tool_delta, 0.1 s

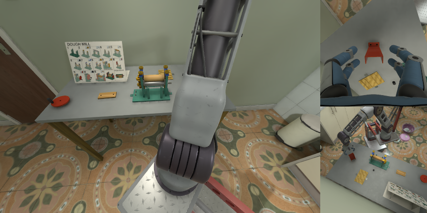R 279 295 674, 12 99 -6, -46 0 -89, 75, tips 18 -45 147, 18 45 147, -18 45 147, -18 -45 147. Base. Head -51 47. Camera 480, 0 73 68, 100 0 0

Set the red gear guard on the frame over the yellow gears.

R499500503500500500501t500500500i500500500m500500500r500500500 B500500500 E501500
